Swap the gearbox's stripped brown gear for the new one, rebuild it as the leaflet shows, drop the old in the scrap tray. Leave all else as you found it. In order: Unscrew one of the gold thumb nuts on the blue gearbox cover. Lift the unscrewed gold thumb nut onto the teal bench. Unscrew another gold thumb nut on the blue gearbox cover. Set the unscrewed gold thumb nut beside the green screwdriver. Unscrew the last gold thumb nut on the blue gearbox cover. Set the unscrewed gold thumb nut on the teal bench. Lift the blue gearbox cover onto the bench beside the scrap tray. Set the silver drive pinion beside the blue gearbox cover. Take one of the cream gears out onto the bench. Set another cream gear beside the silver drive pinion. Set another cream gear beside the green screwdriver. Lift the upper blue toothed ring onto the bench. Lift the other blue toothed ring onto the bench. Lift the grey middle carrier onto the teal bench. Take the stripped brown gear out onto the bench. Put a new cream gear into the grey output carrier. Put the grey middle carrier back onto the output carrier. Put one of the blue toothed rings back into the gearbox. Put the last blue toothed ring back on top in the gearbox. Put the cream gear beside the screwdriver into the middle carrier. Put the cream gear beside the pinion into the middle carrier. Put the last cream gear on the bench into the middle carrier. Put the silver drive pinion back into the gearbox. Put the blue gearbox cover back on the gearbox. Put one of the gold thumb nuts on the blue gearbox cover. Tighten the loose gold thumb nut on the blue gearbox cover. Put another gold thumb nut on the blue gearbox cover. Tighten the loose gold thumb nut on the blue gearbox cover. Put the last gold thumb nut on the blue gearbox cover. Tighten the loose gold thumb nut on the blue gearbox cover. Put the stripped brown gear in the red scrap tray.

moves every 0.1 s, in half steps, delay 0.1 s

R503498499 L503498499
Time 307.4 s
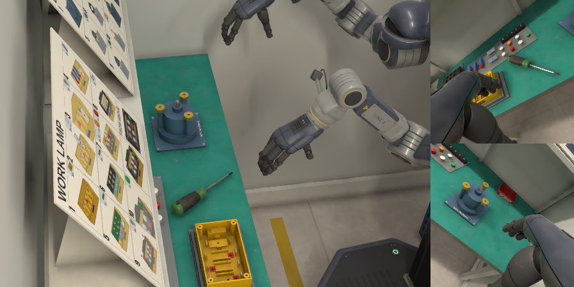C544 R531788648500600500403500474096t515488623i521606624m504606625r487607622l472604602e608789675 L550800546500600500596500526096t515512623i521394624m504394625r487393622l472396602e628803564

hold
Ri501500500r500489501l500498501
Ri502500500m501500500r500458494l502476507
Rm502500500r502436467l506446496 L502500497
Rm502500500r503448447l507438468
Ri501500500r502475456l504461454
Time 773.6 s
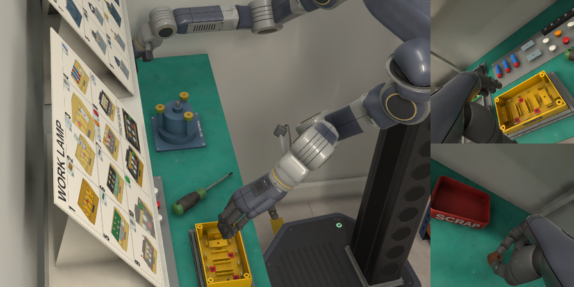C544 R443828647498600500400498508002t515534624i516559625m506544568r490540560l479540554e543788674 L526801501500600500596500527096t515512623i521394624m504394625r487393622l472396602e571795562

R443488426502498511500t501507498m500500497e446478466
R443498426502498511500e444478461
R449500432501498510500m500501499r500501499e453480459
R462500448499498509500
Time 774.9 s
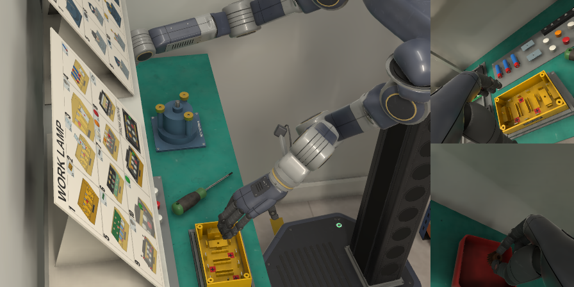C544 R424828624487599501401487505002t515535624i516559625m506545565r490542557l478541553e527782661 L526801501500600500596500527096t515512623i521394624m504394625r487393622l472396602e571795562

R501522498
R501516498
R503508499t502507498
hold
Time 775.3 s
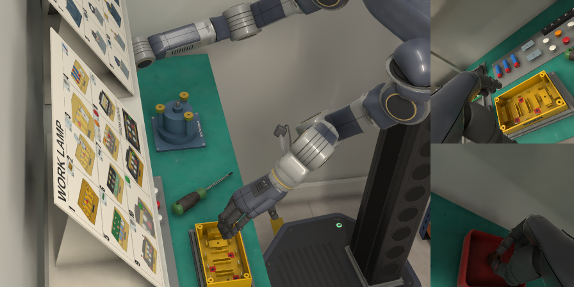C544 R424833624487599501401487505002t515535624i516559625m506545565r490542557l478541553e527783659 L526801501500600500596500527096t515512623i521394624m504394625r487393622l472396602e571795562

hold
hold
Rt501503499i500497499
Rt499500500i500499500
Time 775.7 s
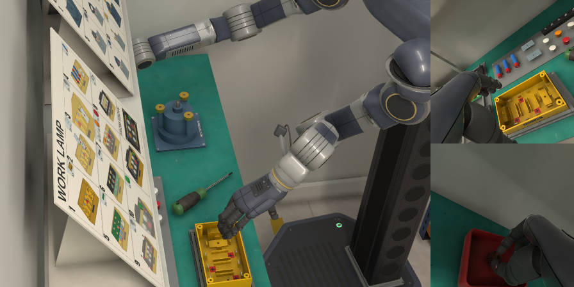C544 R424834624487599501401486505002t516535624i516559625m506545565r490542557l478541553e527783659 L526801501500600500596500527096t515512623i521394624m504394625r487393622l472396602e571795562

Rt500498500i500501500
Rt500497500i500503500
Rt500496500i500504500
Rt500494500i500506500m500500502r500500502l500500502
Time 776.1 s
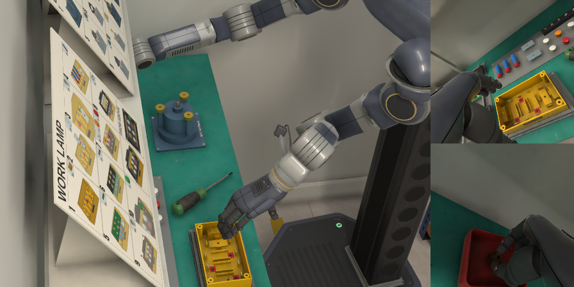C544 R424834624487599501401487505005t515532624i516560625m506545565r490542557l478541553e527783659 L526801501500600500596500527096t515512623i521394624m504394625r487393622l472396602e571795562

Ri499505500m500498504r500498503l500499504
Rm500499503r500499506
Rm500498505l500500503
Rr500500504l500500502
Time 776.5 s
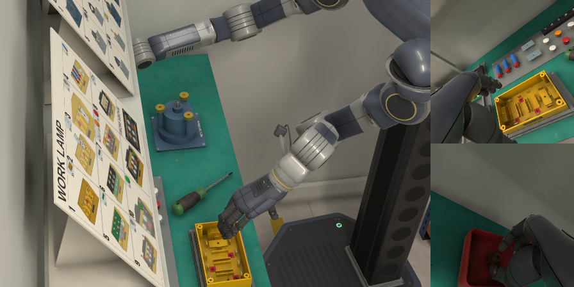C544 R424834624487599501401487505013t515527624i516566625m507543568r490540561l478540556e527783659 L526801501500600500596500527096t515512623i521394624m504394625r487393622l472396602e571795562

Rm500499504
R503496499r500500502l500500501
R503486499m500501502l501500501
R501472498
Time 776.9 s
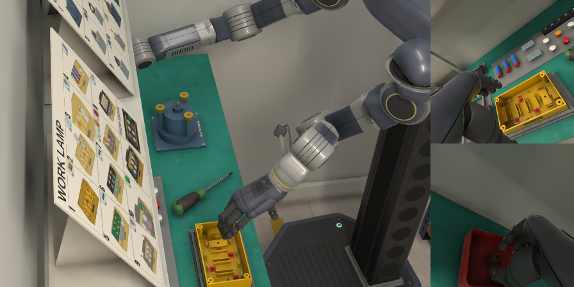C544 R424833624487599501401487505013t515526624i515567625m507542572r490540565l478540558e527783659 L526801501500600500596500527096t515512623i521394624m504394625r487393622l472396602e571795562

R507460500
R521458504m500501501l500499501
R542464509500496500500e523506530
R565474514500494500500e544520539
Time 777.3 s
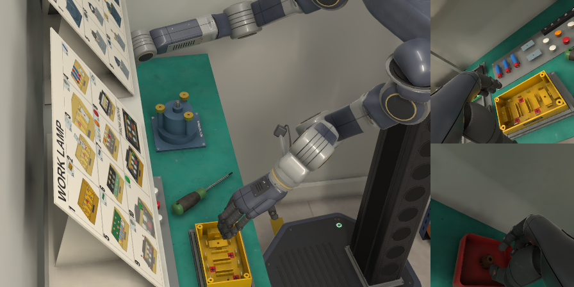C544 R426826624486599501401486505014t515526624i515567625m507543573r490541566l479540559e528783662 L526801501500600500596500527096t515512623i521394624m504394625r487393622l472396602e571795562

R585478520500492500500e562530541
R596476525501490498500e573532539
R600468530501490496500e574526537
R599462532500488493500e569518534
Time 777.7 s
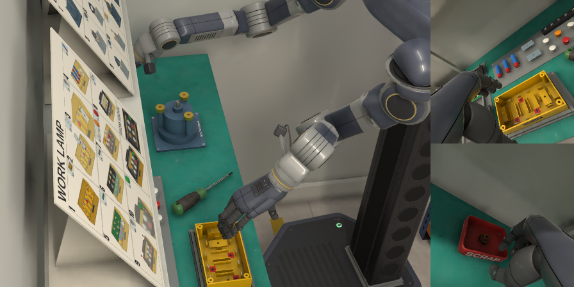C544 R442821629486599500401486499014t515526624i515567625m507544574r490541566l478539559e541789671 L526801501500600500596500527096t515512623i521394624m504394625r487393622l472396602e571795562

R595456534501486491500e560508533
R591452536501486488500e553500533
R588450537501486488500e549496530
R590450538502486489500e547492531
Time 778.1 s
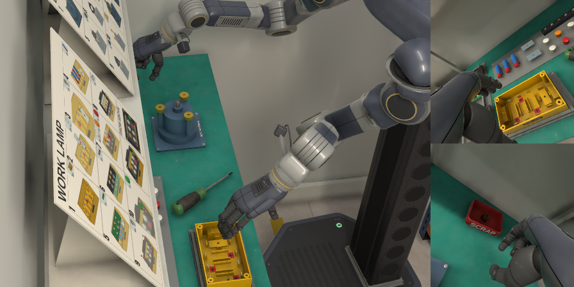C544 R463812637491600499401491490014t515526624i515567625m507544574r490541566l478539559e556792678 L526801501500600500596500527096t515512623i521394624m504394625r487393622l472396602e571795562

R587452536502488489500e543488529
R579454533501488491500e538486525
R564462526501490491500
R546474518500492493500
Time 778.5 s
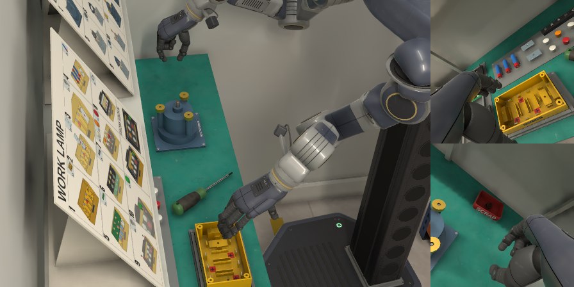C544 R481801645497600500402497481014t515526624i515567625m507544574r490541566l478539559e567790684 L526801501500600500596500527096t515512623i521394624m504394625r487393622l472396602e571794562

R527484510
hold
R504498501
hold
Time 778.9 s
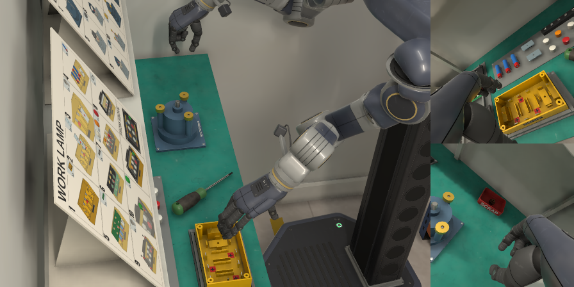C544 R488798648500600500403500478014t515526624i515567625m507544574r490541566l478539559e570789685 L526801501500600500596500527096t515512623i521394624m504394625r487393622l472396602e571794562

hold
hold
hold
hold
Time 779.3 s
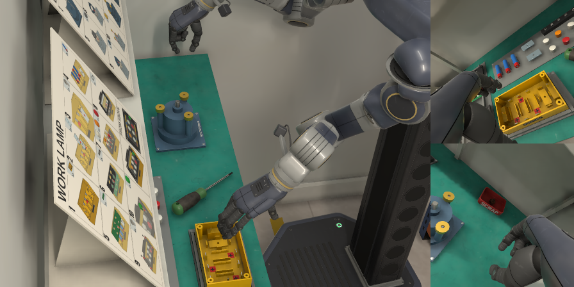C544 R488798648500600500403500478014t515526624i515567625m507544574r490541566l478539559e570789685 L526801501500600500596500527096t515512623i521394624m504394625r487393622l472396602e571794562

hold
hold
hold
hold
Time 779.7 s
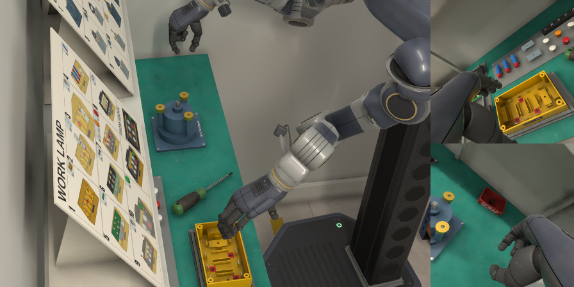C544 R488798648500600500403500478014t515526624i515567625m507544574r490541566l478539559e570789685 L526801501500600500596500527096t515512623i521394624m504394625r487393622l472396602e571794562

done
